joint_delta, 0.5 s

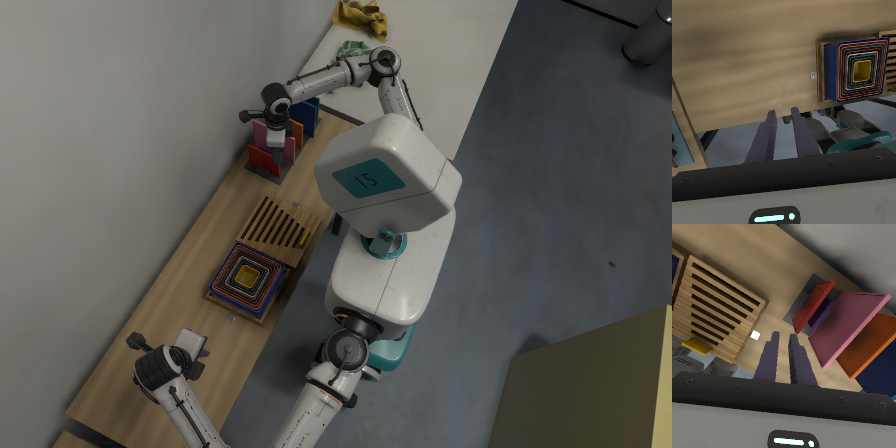R joints 111 51 -106 104 103 -87 29, 451 -249 1026, -1 1 -100, 37 -93 -1, 16. L joints 90 85 -67 115 111 -104 35, 345 365 1088, 0 -21 -98, 0 -98 21, 24. Torso joints 399. Base. Camera 94 427 2172, 9 -43 -90, -91 -39 10

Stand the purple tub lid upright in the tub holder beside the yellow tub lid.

R517484478359513480566500
